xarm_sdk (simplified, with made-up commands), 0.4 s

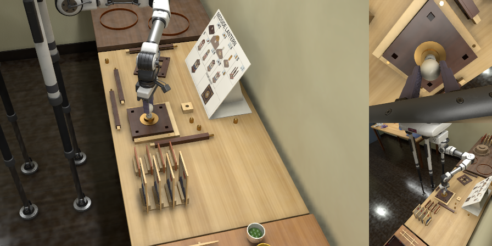R 486 -366 95, 0 -1 -100, -51 -86 1, 34. Base. Camera 297 -1649 1275, 18 69 -70, 97 -23 2
arm.set_servo_cartesian([485.6, -366.4, 94.7, 179.5, 0.0, -30.9])
arm.set_gripper_position(260)
base.move(0.0, 0.0, 0.0)

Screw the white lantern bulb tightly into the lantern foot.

arm.set_servo_cartesian([485.4, -367.2, 93.5, 180.1, -0.6, -79.0])
arm.set_gripper_position(376)
base.move(0.0, -0.1, 0.0)
